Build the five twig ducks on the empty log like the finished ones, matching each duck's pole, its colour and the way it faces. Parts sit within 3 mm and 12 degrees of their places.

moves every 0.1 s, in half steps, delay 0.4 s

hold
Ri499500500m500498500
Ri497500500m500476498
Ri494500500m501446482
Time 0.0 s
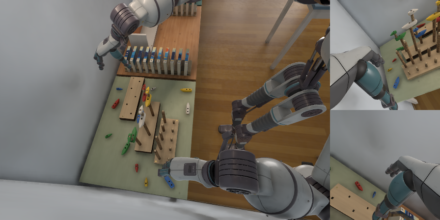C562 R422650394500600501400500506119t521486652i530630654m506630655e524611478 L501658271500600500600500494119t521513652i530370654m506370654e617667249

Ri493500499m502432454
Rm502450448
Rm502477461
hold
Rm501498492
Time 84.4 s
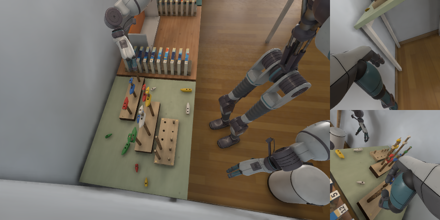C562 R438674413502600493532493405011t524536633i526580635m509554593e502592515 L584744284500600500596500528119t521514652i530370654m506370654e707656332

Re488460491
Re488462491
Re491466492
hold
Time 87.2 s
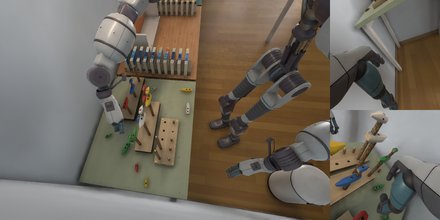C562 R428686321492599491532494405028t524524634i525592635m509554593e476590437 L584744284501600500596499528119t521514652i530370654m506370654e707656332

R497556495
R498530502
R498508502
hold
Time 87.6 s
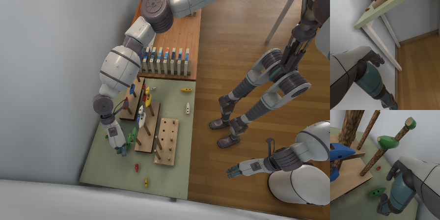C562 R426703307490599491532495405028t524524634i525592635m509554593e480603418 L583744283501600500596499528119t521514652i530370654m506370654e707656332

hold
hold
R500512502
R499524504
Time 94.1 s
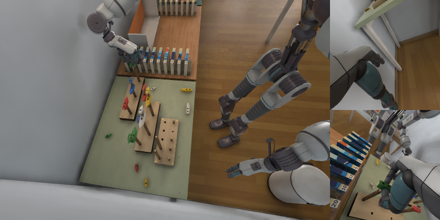C562 R439669414502599486595494470007t525537633i527574635m509556579e487579495 L584744284500600500596499528119t521514652i530370654m506370654e707656332

R500512500501498496500
R500512500499496496500
R500510500499498496500
R500512500500500498500
R500512500
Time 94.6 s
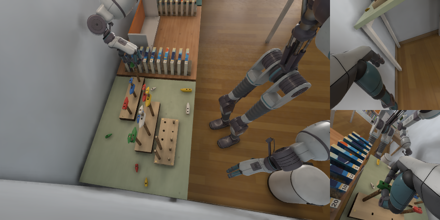C562 R439671414504599486596492472007t525537633i527574635m509556579e487581493 L584744284500600500596500528119t521514652i530370654m506370654e707656332

R500512500
R500512498
R500512500
R500512500t500507498i501491495
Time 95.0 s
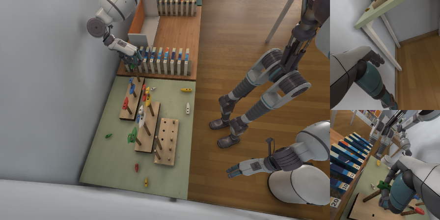C562 R439673414506599486596490473007t525537633i527574635m509556579e486583491 L584744284500600500596500528119t521514652i530370654m506370654e707656332

R500510500
hold
R500500500
hold
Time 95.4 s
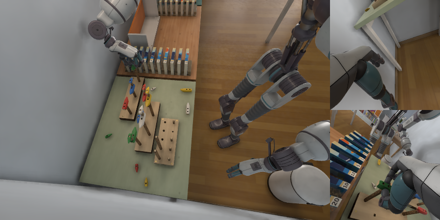C562 R440675413506599486596490473007t525537633i527574635m509556579e486584491 L584744284500600500596500528119t521514652i530370654m506370654e707656332

hold
hold
hold
hold
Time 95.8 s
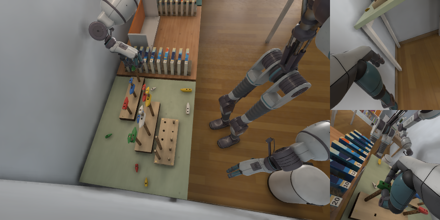C562 R440676413506599486596490473007t525537633i527574635m509556579e486584491 L584744284500600500596500527119t521514652i530370654m506370654e707656332

Rt500506499i501492496
R500498500t500503499i501496498
Rt500500499i500501500
Rt500500499
Rt500499500i500501500
Rt500498500
R500490500t500497500i500501499
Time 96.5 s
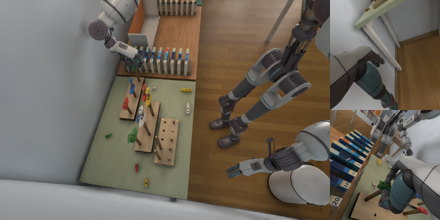C562 R440676414506599486596490473008t525536633i527575635m509556579e486584491 L584744284500600500596500528119t521514652i530370654m506370654e707656332

R502478498t500494500i499507499m500499502
R519460490500506500500t500494501i499510500m500499507
R544452474502512502500t500497500i499508500m500498509
R582462452506526509500t500501500m500499509e525466554
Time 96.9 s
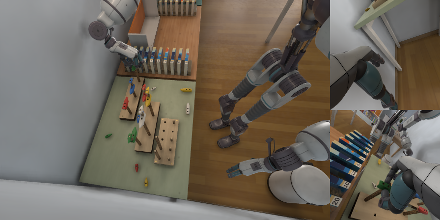C562 R440676413506599486596490473010t525535633i527576636m509556579e486584491 L584744284500600500596500528119t521514652i530370654m506370654e707656332

R612482431511538515500m500500507e529464557
R623494417516544522500m500501505e522464541
R618498414519544524500e507462516
R607506410520544523500e489462483
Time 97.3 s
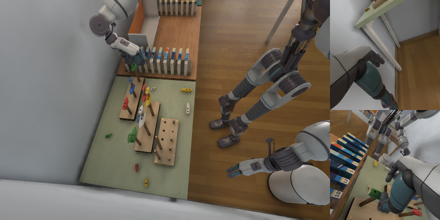C562 R448668408502599488593494464019t524530633i525585635m509554587e489579498 L583744284500600500596500528119t521514652i530370654m506370654e707656332

R594520409519544518500e472460449
R585530407516544513500e459460420
R576548401509546504500m499500501e458486409
R566566397497548493500e463524415
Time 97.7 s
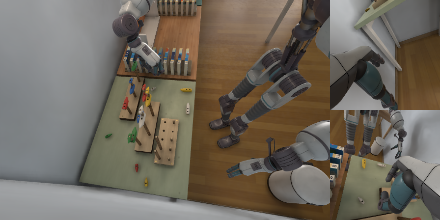C562 R468667394485599502579513440018t524531633i525586635m509554592e491573502 L584744284500600500596500528119t521514652i530370654m506370654e707656332

R550576396482550486500e476556438
R537582399471550482500e487580463
R521578400465550482500
R512578404464548486500
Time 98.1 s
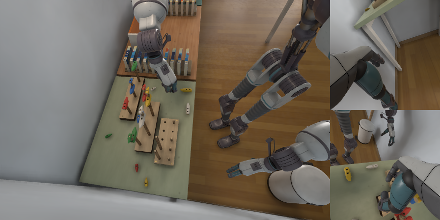C562 R485674375482597518555525421018t524531633i525586635m508554593e484566488 L584744284501600500596499528119t521514652i530370654m506370654e707656332

R500570410473542492500
R497558428483532494500
R493538454490520498500
R494522478494512501500
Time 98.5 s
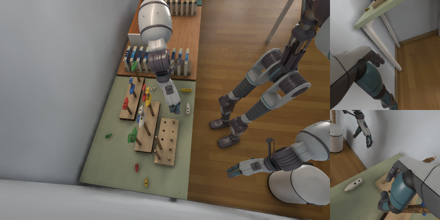C562 R492690354498600504525505403018t524531633i525586635m508554593e480580477 L584744284501600500596499527119t521514652i530370654m506370654e707656332

R496510491
hold
hold
hold
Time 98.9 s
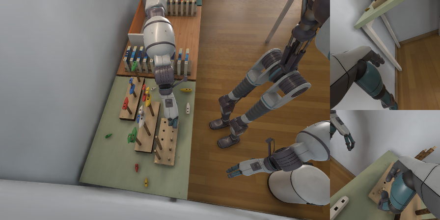C562 R492700340502600494505494400018t524531633i525586635m508554593e481597472 L584744283500600500596499528119t521514652i530370654m506370654e707656332

hold
R500510500
R502522502502500500500t499504500i500496500
R502532500t500505500
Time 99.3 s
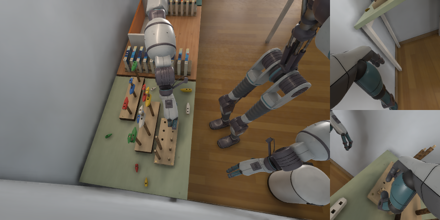C562 R492701340501600493504493400018t524531633i525586635m508554593e482600472 L584744284500600500596500527119t521514652i530370654m506370654e707656332

R498530500i501496500
R498524500i500495500
R500514500
R502508500t500501500i500496500
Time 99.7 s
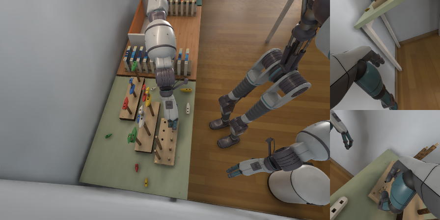C562 R492705340501600494504494400014t524534633i526583635m508554593e482602471 L584744284500600500596499528119t521514652i530370654m506370654e707656332

Rt500502500i501495500
hold
Rt500503500i501495500
Rt500503500i500495500
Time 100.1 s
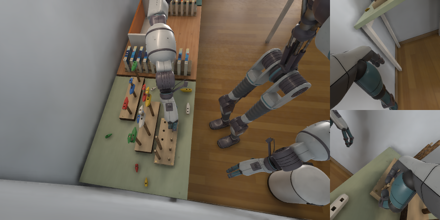C562 R492708340501600494504494400010t524536633i526579635m508554593e483604471 L584744284500600500596500528119t521514652i530370654m506370654e707656332

Rt500503500i500495500
Rt500504500i500495500
Rt500504500i501495500
Rt500501499i500499499
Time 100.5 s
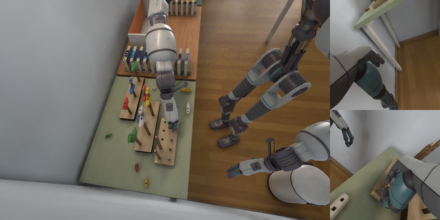C562 R492708340501600494504494400005t524539633i527574635m508554593e483605471 L584744284500600500596500528119t521514652i530370654m506370654e707656332

Rt500502498i500498498m501500497
Rt501504497i501496496m501499496
Ri501496498
Rt501505498i501495498m500500496
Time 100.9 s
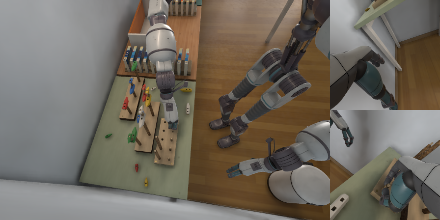C562 R492708340501600494504494400000t524541634i527570636m508554593e483605471 L584744284500600500596500528119t521514652i530370654m506370654e707656332

Rm500500496
Rt500505499m500500496
R500494500m500500496
R500482500
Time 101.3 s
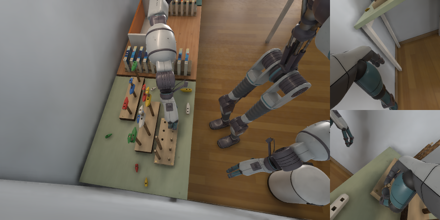C562 R492708340501600494504494400000t525542632i528570635m509554589e483605471 L584744284500600500596500528119t521514652i530370654m506370654e707656332

R498456500m500500496e492468507
R500430500
R498406502t501505498m500500497
R496396511500500498500
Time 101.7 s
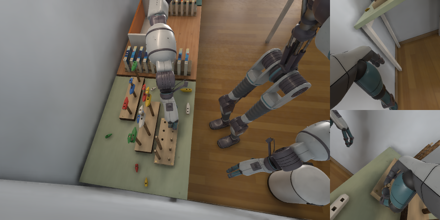C562 R492707340501600494504494400000t524542633i527569635m509554584e483604471 L584744284500600500596500528119t521514652i530370654m506370654e707656332

R479388532m500501498e499414543
R462388557e507404563
R441388586e522406588
R429392606e539424606
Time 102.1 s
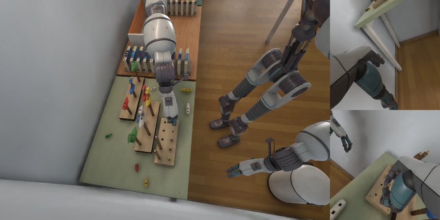C562 R491689341501600494504494400000t524542633i527569635m509554580e481593475 L584744284500600500596500528119t521514652i530370654m506370654e707656332

R421394616e552444613
R420404618e558464604
R420436618e558486594
R419460616e555498579
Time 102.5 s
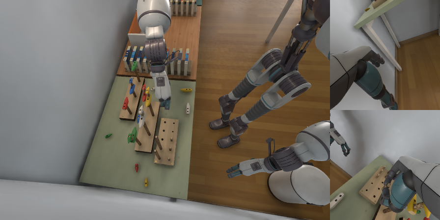C562 R481666356501600494504494400000t524542633i527569635m509555579e486575492 L584744284500600500596500528119t521514652i530370654m506370654e707656332

R418486618e549508567
R418498618e545512556
R418510618e539514547
R419518614e533514538
